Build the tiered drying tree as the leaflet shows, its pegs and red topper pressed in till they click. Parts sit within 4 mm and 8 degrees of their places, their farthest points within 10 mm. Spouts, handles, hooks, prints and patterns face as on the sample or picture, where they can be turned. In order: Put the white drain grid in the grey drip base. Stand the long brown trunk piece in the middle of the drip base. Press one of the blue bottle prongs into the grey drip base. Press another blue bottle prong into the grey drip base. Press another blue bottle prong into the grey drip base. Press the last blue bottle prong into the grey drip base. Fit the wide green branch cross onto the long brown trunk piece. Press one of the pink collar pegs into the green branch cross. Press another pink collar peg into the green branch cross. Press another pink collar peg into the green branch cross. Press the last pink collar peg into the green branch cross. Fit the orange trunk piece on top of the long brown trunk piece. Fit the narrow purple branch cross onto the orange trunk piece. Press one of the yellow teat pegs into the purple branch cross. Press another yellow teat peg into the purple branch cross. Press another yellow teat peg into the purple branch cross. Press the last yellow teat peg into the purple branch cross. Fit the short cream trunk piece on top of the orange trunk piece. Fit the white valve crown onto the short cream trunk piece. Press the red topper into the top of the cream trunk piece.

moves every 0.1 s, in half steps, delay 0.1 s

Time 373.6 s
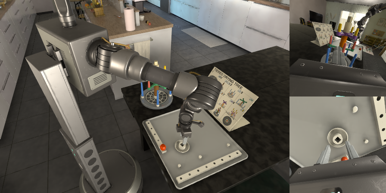C539 R546716413500600500507500400049e548598374 L489679569574500433433500426000e400636578

R500522500500498500500
R500544500
R500562500498498501500e500546526
R500564500
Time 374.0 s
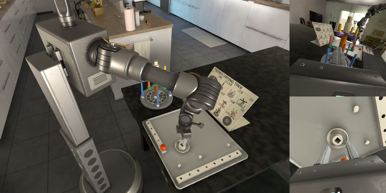C539 R546721413500600500508500400049e548602377 L489679569574500433433500426000e400636578

R500556500500498500500
R497542499
R500522500
hold
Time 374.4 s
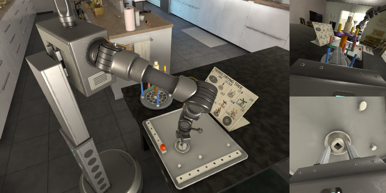C539 R547731413500600500509500400049e548608380 L489679569574500433433500426000e400636578

hold
R500500500499500498460
R499500498499500498460
R499500498500500500460
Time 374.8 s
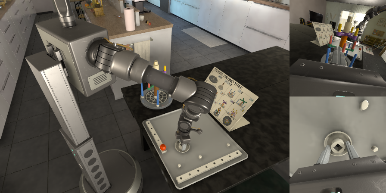C539 R546732413500600500509500400047e548609380 L489679569574500433433500426000e400636578

R499498498500500500460
R500498500
hold
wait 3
R500476500
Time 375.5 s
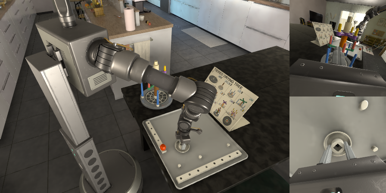C539 R546732413500600500509500400038e548608380 L489679569574500433433500426000e400636578

R499448503
R498414510500502500500
R494392518500504500500
R492382532500506500500
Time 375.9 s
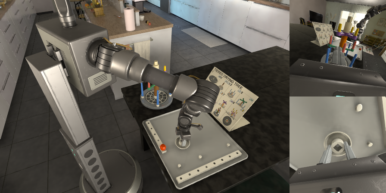C539 R546721414501600500508500400038e548603376 L489679569574500433433500426000e400636578

R487382547501506502500
R482388562499508503500e514456514
R481394573498510501500e522462538
R476402584498512501500e529466559
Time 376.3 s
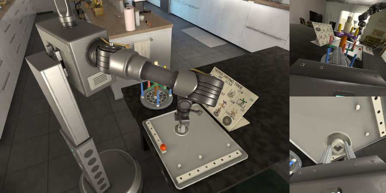C539 R544699423500600500504500400038e548594373 L489679569574500433433500426000e400636578

R475408591498514501500
R474414598498516501500
R471420601500516500500
R470426606500516500500e528450618
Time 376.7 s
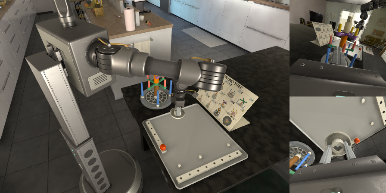C539 R539682440500600500494500400038e554588385 L489679569574500433433500426000e400636578

R468430606500516500500e519438624
R469434608498516501500e512424632
R468440611500516500500e499438628
R469442613500516500500e490442626
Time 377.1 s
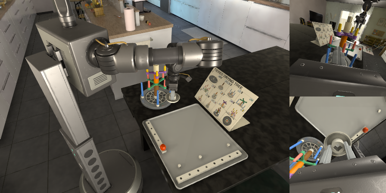C539 R533668463501600499482499402038e558574414 L489679569574500433433500426000e400636578

R466446612500518500500e481438621
R467444613500518500500e470436621
R468446615500518500500e466446612
R468446615500516500500e462460602
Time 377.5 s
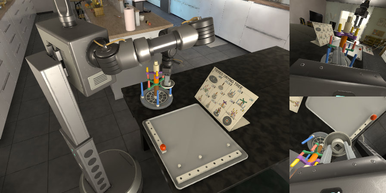C539 R528659481501600499473499404038e555565431 L489679569574500433433500426000e400636578

R467446613500516500500e455454599
R467448613500516500500e445446597
R467446613502518499500e441450592
R468448615502518499500e437464589
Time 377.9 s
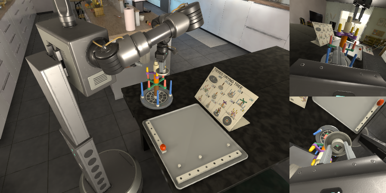C539 R521647505501600498461499408038e543554455 L489679569574500433433500426000e400636578

R467450613500518500500
R470462610500516500500
R471476601500514500500e431486579
R480500571502510499500e445492560
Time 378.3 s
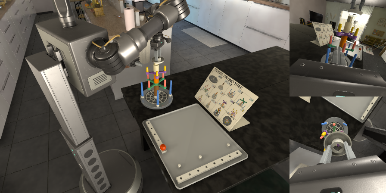C539 R516640524500600498452499412038e534551468 L489679569574500433433500426000e400636578

R489518541502508499500e466500538
R497520514
hold
hold
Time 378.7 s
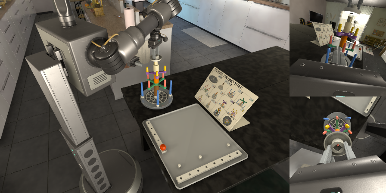C539 R513642532501600498448499415038e526550476 L488679569574500433433500426000e400635578

hold
R498500501
hold
hold
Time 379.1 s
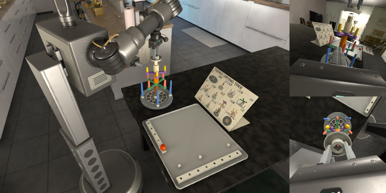C539 R514643532500600499448499414038e527551476 L489679569574500433433500426000e400635578

hold
R499500498
hold
hold
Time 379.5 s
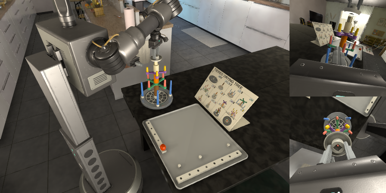C539 R514643532500600499448499415038e527551476 L489679569574500433433500426000e400635578

hold
R500508500
R500516500497500499500
R500524500
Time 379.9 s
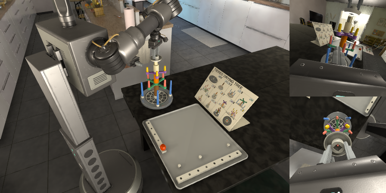C539 R513644532501600498448499414038e526552477 L489679569574500433433500426000e400635578

R500524500
R500528500
R500530500
R499536498503500501500
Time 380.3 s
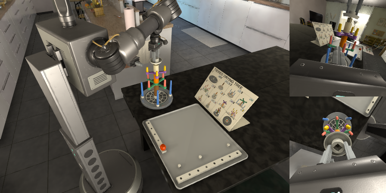C539 R513649532501600497448498415038e526555478 L489679569574500433433500426000e400635578

R501532497
R501524497
hold
hold
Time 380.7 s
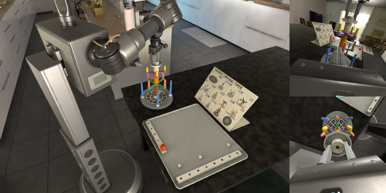C539 R514653532500600499448499414038e528558478 L489679569574500433433500426000e400635578

hold
hold
R500506500500500500511
hold
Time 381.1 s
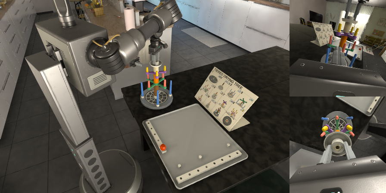C539 R513653532501600499448499414038e528558478 L489679569574500433433500426000e400635578

hold
hold
hold
hold
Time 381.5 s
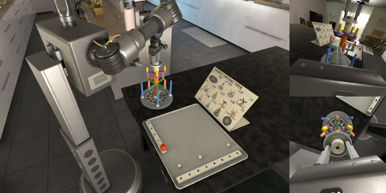C539 R513654532501600499448499414049e528559478 L489679569574500433433500426000e400635578

hold
hold
R502498499
hold
R501498497
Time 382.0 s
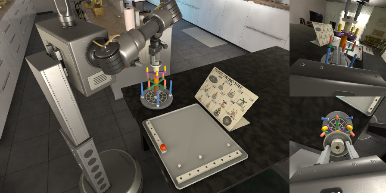C539 R514654532501600499448499414049e528558478 L489679569574500433433500426000e400635578

hold
hold
R500500500
R500496500
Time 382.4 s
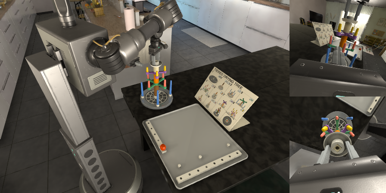C539 R514654531501600499448499414049e528558478 L489679569574500433433500426000e400635578

R502480499
R500458494
R500446478
R500448459500498500500
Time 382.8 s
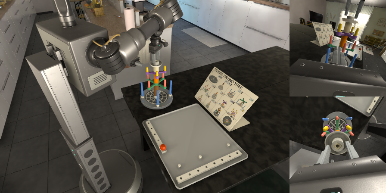C539 R514647530501600499448499415049e528554476 L489679569574500433433500426000e400635578

R503468434
R505490413498496501506e542478439
R504516396498496501500
R504532390500494500500
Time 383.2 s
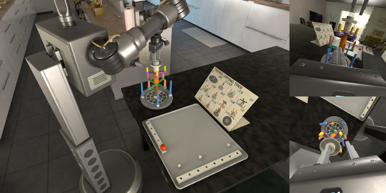C539 R514644518501600499450499414049e534550468 L489679569574500433433500426000e400635578

R502544386
R501550389500494500500
R502556391
R503560393498496501500e541538437
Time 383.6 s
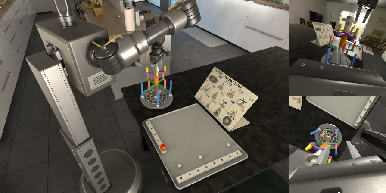C539 R515652497501600499453500412055e544553455 L489679569574500433433500426000e400635578

R504562394498496501500e537542439
R504564394498494501500e535546438
R502564395e534552436
R503564397500496500500e532556430
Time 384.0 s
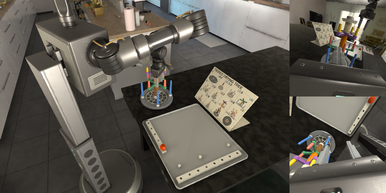C539 R515664477501600499455499411055e551562443 L489679569574500433433500426000e400636578

R503564397500496500500
R502566395500496500500e527580409
R503564397500496500500e520584398 Le494500502
R502564395500494500500e516578392
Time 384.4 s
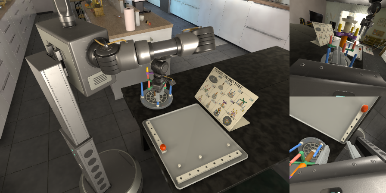C539 R516678455500600499458499409055e557578424 L489679569574500433433500426000e400635578

R503564397e504576384 L499500498
R503562397500496500500e494574366
R504564394500496500500e482564358
R504564396500496500500e474548359
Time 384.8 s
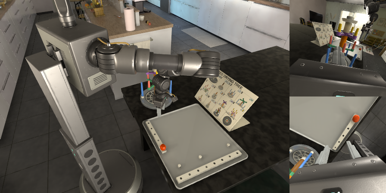C539 R516688438500600499460499408055e557589406 L489679569574500433433500426000e399636578

R503566397500496500500e460544358
R502568400500496500500
R500572407500496500500
R502574417502496499500
